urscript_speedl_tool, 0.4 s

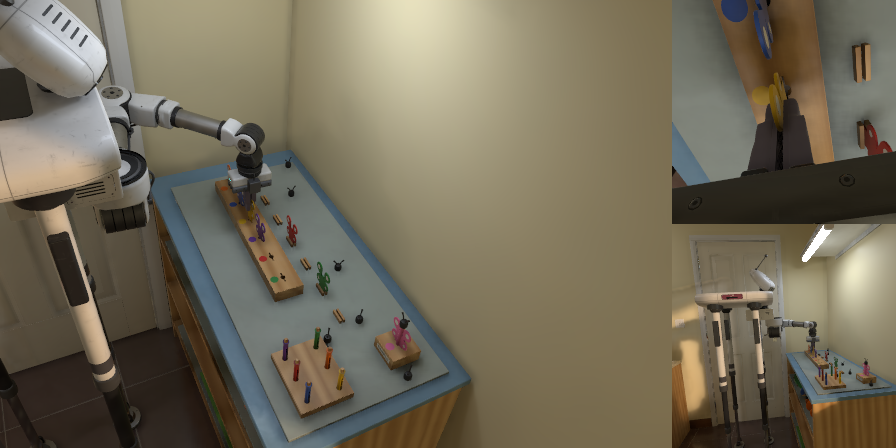R -150 1020 1225, 0 100 0, 89 0 45, 2. Base. Camera 1117, 6 66 75, 100 -9 0

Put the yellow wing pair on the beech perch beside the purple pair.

speedl(in_tool([-0.001, 0.001, 0.038, 0.00, 0.00, 0.00]), a=5)
rq_move(255)
set_base([0.000, 0.000, 0.000])
